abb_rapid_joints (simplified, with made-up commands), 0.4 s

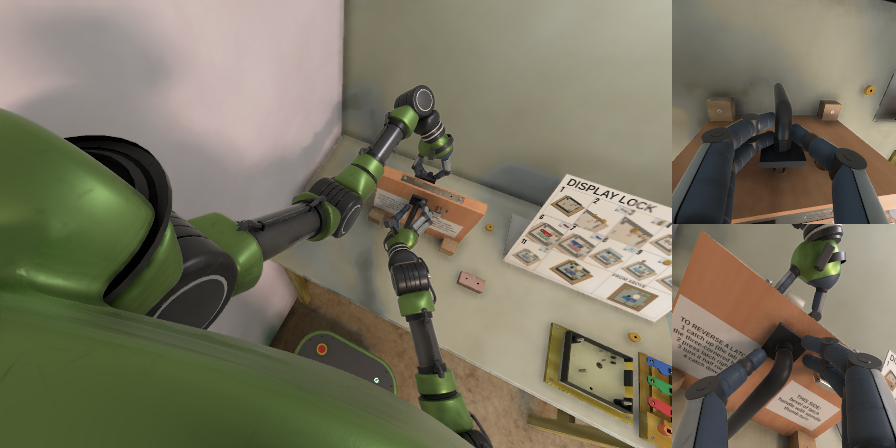R joints -36 -9 105 -7 -31 63, 568 20 153, 100 0 0, 0 -74 67, 39, tips 0 -28 145, 12 27 146, -12 28 147. L joints -9 43 60 50 -94 106, 691 19 159, -5 -17 -98, -1 -99 17, 11, tips 0 13 144, 12 -15 146, -12 -16 146. Torso joints 637. Base. Camera 92 30 825, 43 22 -88, 46 -89 0
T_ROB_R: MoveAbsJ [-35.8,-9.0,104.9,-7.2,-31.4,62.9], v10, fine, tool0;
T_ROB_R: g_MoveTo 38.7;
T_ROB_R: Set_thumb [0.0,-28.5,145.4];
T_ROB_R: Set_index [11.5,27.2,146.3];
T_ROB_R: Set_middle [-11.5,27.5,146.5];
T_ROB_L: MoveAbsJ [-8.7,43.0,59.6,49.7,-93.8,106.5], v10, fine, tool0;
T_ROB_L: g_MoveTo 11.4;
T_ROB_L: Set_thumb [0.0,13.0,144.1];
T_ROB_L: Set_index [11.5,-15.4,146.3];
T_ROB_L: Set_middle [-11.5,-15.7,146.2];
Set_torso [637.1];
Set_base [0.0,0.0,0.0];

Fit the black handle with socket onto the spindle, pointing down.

T_ROB_R: MoveAbsJ [-35.6,-8.9,104.8,-6.3,-31.4,62.5], v10, fine, tool0;
T_ROB_R: g_MoveTo 29.0;
T_ROB_R: Set_thumb [0.0,-23.5,145.4];
T_ROB_R: Set_index [11.5,23.2,146.3];
T_ROB_R: Set_middle [-11.5,22.5,146.5];
T_ROB_L: MoveAbsJ [-9.8,45.3,56.9,46.4,-95.3,108.0], v40, fine, tool0;
T_ROB_L: g_MoveTo 0.6;
T_ROB_L: Set_thumb [0.0,-14.1,129.2];
T_ROB_L: Set_index [11.5,10.5,133.3];
T_ROB_L: Set_middle [-11.5,9.2,134.2];
Set_base [-0.1,0.1,0.0];
